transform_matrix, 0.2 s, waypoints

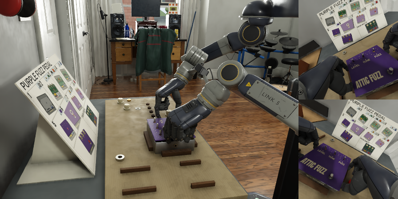R 470 -58 66, 1 21 -98, 100 3 1, 28, tips 15 17 124, 15 76 125, 7 44 74, -10 41 66, -22 39 59. L 478 102 65, 3 -19 -98, -100 -5 -2, 23, tips 10 -21 123, 14 -75 125, 7 -43 72, -10 -41 64, -21 -40 58. Base. Camera 669 680 405, -17 -93 -34, -99 17 1
right matrix: -0.029 1.000 0.007 0.470 0.977 0.027 0.213 -0.058 0.213 0.013 -0.977 0.066; gripper: 0.028; thumb: 0.015 0.017 0.124; index: 0.015 0.076 0.125; middle: 0.007 0.044 0.074; ring: -0.010 0.041 0.066; little: -0.022 0.039 0.059
left matrix: 0.050 -0.998 0.026 0.478 -0.980 -0.054 -0.193 0.102 0.194 -0.016 -0.981 0.065; gripper: 0.023; thumb: 0.010 -0.021 0.123; index: 0.014 -0.075 0.125; middle: 0.007 -0.043 0.072; ring: -0.010 -0.041 0.064; little: -0.021 -0.040 0.058
base: 0.000 0.000 0.000

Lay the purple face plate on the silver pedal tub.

right matrix: -0.038 0.999 0.006 0.468 0.975 0.036 0.221 -0.054 0.220 0.015 -0.975 0.063; gripper: 0.027; thumb: 0.018 0.017 0.124; index: 0.016 0.076 0.125; ring: -0.010 0.041 0.065; little: -0.022 0.040 0.059
left matrix: 0.041 -0.999 0.025 0.476 -0.979 -0.045 -0.200 0.097 0.201 -0.017 -0.979 0.062; gripper: 0.025; thumb: 0.015 -0.019 0.125; index: 0.015 -0.075 0.126; middle: 0.006 -0.043 0.073
